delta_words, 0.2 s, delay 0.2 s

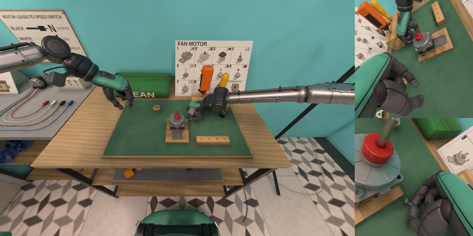R 79 447 401, 0 100 0, -50 0 87, 0, tips 18 40 106, 19 54 108, 6 43 67, -9 40 59, -21 40 54. L -199 300 338, 0 100 0, -97 0 -26, 7, tips 15 -31 125, 16 -62 126, 7 -44 74, -10 -40 66, -22 -39 60. Base. Head 0 39. Camera 454, 0 74 68, 100 0 0

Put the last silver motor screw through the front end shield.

R right 1 up 9 near 1 tipaway 0t500502499i500497499m500501497r499502498l500501499 L right 0 open 1t500501500i500500500m500500499r500500500l500500500 B500500500
